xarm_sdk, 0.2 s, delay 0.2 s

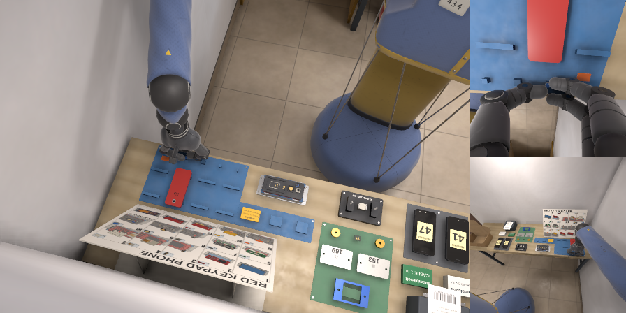R 711 -562 9, 0 -2 -100, 23 -97 2, 0, tips 0 -12 158, 15 11 160, -15 9 160. Base. Camera 1007 -214 1012, -33 -20 -92, -46 89 -3
arm.set_servo_cartesian([711.4, -561.7, 9.5, 178.9, 0.0, 13.0])
arm.set_gripper_position(0)
arm.move_thumb(0.0, -12.0, 158.1)
arm.move_index(15.2, 11.3, 160.4)
arm.move_middle(-15.2, 8.7, 159.6)
base.move(0.0, 0.0, 0.0)

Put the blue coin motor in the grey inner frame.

arm.set_servo_cartesian([710.4, -559.3, 22.9, 178.5, -0.3, 12.8])
arm.set_gripper_position(2)
arm.move_thumb(0.0, -10.6, 157.8)
arm.move_index(15.2, 7.8, 159.5)
arm.move_middle(-15.2, 7.7, 159.4)
base.move(-0.1, 0.0, 0.0)
